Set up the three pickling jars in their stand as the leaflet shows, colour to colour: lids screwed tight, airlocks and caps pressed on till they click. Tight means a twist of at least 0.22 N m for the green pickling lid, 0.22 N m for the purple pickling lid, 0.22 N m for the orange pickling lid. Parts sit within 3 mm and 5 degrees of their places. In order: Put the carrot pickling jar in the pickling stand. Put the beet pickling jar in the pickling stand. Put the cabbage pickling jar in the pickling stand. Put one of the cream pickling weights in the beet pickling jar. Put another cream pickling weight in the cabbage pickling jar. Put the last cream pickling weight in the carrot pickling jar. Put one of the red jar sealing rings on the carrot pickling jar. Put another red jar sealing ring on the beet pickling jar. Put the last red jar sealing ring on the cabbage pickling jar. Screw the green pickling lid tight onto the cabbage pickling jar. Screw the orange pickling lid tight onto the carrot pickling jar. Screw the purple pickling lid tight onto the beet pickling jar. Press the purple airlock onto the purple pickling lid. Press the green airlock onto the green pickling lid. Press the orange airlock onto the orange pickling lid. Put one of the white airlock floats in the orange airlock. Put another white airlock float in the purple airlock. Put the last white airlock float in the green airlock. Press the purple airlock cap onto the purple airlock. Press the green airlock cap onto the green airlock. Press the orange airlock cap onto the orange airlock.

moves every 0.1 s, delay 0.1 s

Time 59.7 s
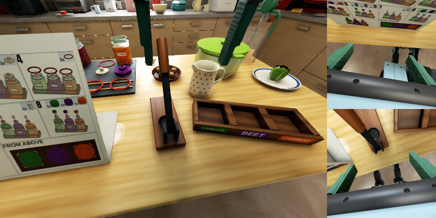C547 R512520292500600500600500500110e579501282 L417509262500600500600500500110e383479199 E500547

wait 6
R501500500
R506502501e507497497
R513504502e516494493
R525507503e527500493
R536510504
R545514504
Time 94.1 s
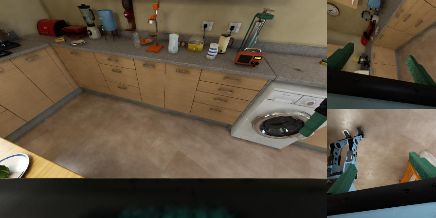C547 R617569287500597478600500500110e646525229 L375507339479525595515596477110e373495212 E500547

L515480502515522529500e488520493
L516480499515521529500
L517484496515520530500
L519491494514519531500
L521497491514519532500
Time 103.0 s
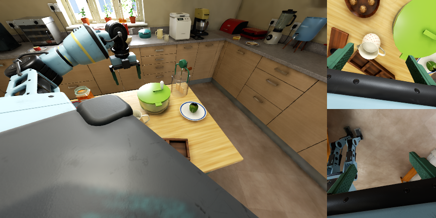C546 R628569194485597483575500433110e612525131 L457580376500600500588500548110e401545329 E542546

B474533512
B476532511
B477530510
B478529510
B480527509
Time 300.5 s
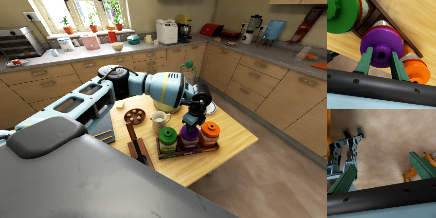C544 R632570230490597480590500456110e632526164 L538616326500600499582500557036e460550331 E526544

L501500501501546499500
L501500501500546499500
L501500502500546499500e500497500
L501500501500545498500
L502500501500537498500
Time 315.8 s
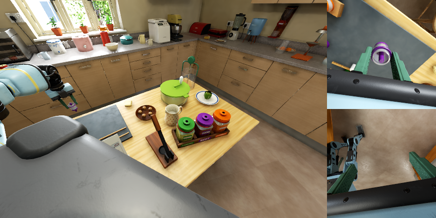C544 R632570230490597480590500456110e630526164 L361616374500600500563500577040e373548297 E526544

B510492496
hold
hold
hold
hold
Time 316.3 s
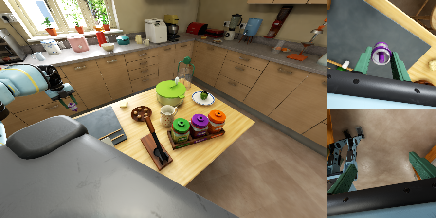C544 R632570230490597480590500456110e632526164 L361616374500600500563500577040e376549299 E526544

hold
hold
hold
hold
L506499499
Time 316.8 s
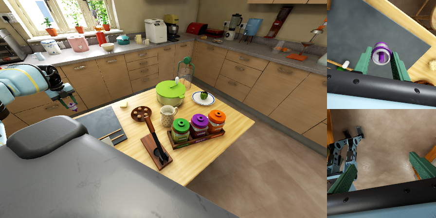C544 R632570230490597480590500456110e632526164 L361616374500600500563500577040e376548299 E526544

L515498498500501500500
L528497496500502500500
L538496495500503500500
L547495494500504500500
L552495493499504499500
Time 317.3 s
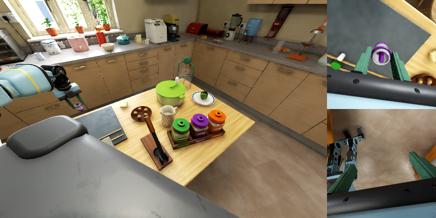C544 R632570230490597480590500456110e632526164 L374614372500600500566500575040e373548295 E526544

L554495493499505499500
L553495493499505500500
L553494493500504500500
L553494493500504499500
L554494493499504499500
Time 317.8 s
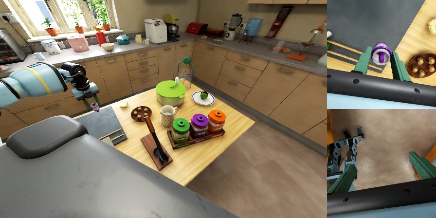C544 R632570230490597480590500456110e632526164 L403611368500600500572500569040e374548295 E526544

L553495493499504500500
L553495493500505500500
L553494493500505500500e516496520
L553494493500504500500
L554493494500504499500
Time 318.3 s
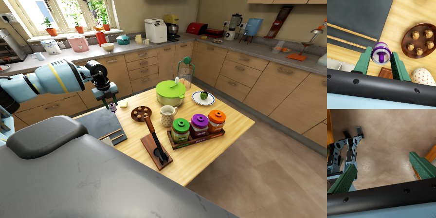C544 R632570229490597480590500456110e632526164 L432608364499600500578500563040e380547303 E526544

L553494493499505499500
L553494493500505500500
L553495493500504500500
L554495493500504500500
L553494493500504500500e534496522
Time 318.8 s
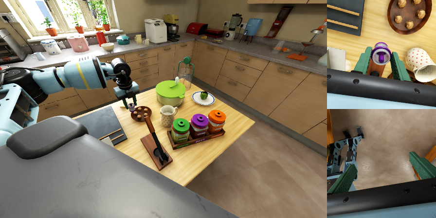C544 R632570229490597480590500456110e632526164 L461605359500600500582500557040e393546316 E526544

L553494493500504499500e537494521
L553494493500505499500
L553495493500505500500
L553494493500504500500
L553494493500504500500
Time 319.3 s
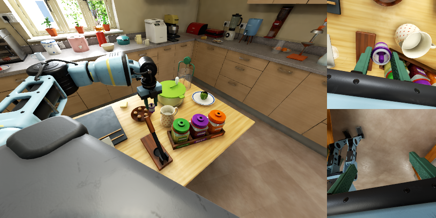C544 R632570230490597480590500456110e632526164 L490602355500600500587500550040e414545328 E526544

L553494493500505500500
L553494493500504499500
L553495493500504499500
L553496493501505500500e550495501
L553498493501505500500
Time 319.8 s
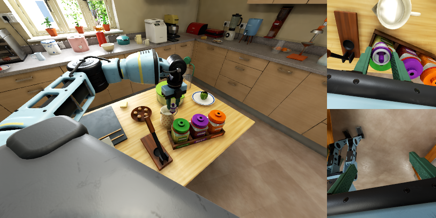C544 R632570230490597480590500456110e632526164 L519599351500600499591500542040e440544333 E526544

L553499494501504500500
L552500493500504499500
L550500494500504499500
L542500495501503500500
L533500495501503500500
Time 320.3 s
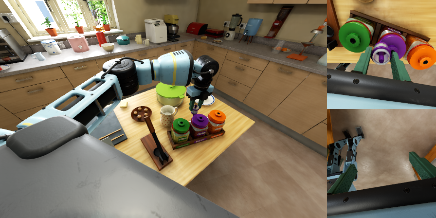C544 R632570230490597480590500456110e632526164 L547599347500600499594500535040e468543329 E526544

L522500497
L512501499500501499500
L505501500
hold
hold
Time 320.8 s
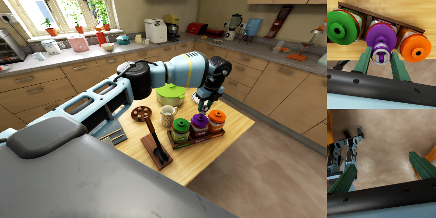C544 R632570230490597480590500456110e632526164 L556599346500600500594500533040e480544324 E526544

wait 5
L499504501
L499507501501500499500
L500509501
L500508500
L500507500
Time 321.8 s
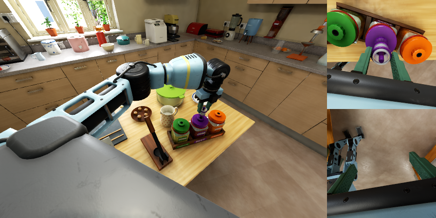C544 R632570230490597480590500456110e632526164 L555601346501600501594499533040e479545325 E526544

L500505500
L500503500
hold
hold
L500504500
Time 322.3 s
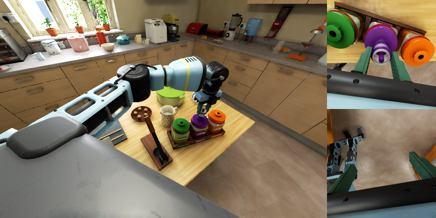C544 R632570230490597480590500456110e632526164 L555604346501600501594499533040e479546325 E526544

L500507500
L500509500
L500508500
L500508500
L500507501
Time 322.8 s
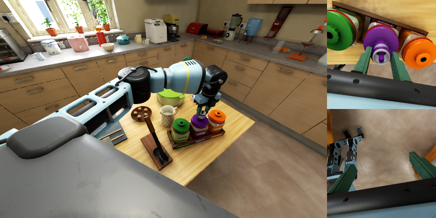C544 R632570230490597480590500456110e632526164 L555607346501600501594498533040e479548325 E526544

L500509501
L500510501500500501500
hold
hold
L499506502
L499503502
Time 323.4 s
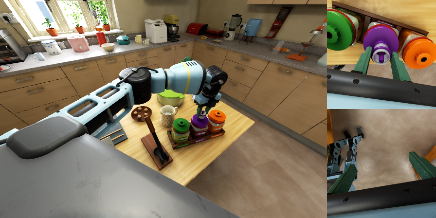C544 R632570230490597480590500456110e632526165 L556608346501600501594499533040e480549325 E526544

L499501501
L499499501
hold
hold
L499498501
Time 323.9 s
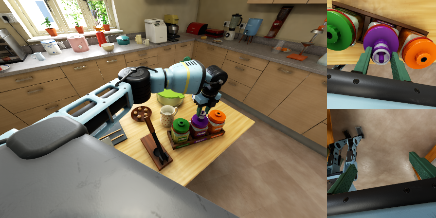C544 R632570230490597480590500456110e632526164 L555607346501600501594499533040e479548325 E526544

L500498500
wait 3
L499499500500500500513
hold
L500493500
L500488499499500501507
L497478501
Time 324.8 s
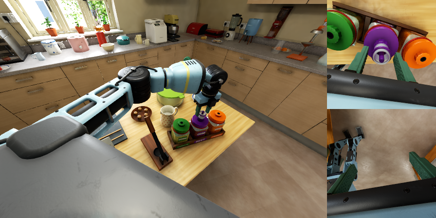C544 R632570230490597480590500456110e632526164 L555606346501600501594498533053e479548325 E526544

L492474504
L480479511500498500500
L468491517499497501500
L458497523499496500500
L453499526500496500500
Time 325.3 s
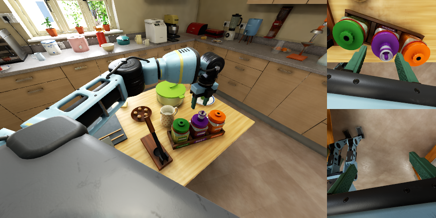C544 R632570230490597480590500456110e632526165 L547596350500600500594500535060e472542328 E526544

L451500527500496500500
L451501526500497500500
L451501526500497500500
L451501526500496500500
L451501527500496501500e467497501
